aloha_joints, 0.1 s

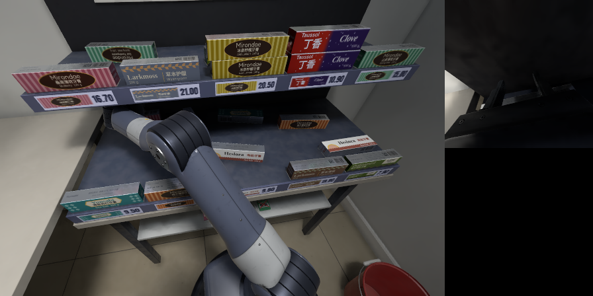R joints -39 55 46 -68 36 -102, 734 396 76, 92 5 -38, 6 -100 0, 60. Torso joints 232. Base. Head -10 46. Camera 21 141 493, 69 -12 -72, -17 -99 0
[-0.686, 0.956, 0.810, -1.179, 0.628, -1.774, 0.55, 0.232, 0.000, 0.000, 0.000, -0.170, 0.799]

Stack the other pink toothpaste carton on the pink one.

[-0.687, 0.966, 0.825, -1.212, 0.620, -1.733, 0.55, 0.232, 0.000, 0.000, 0.000, -0.170, 0.799]
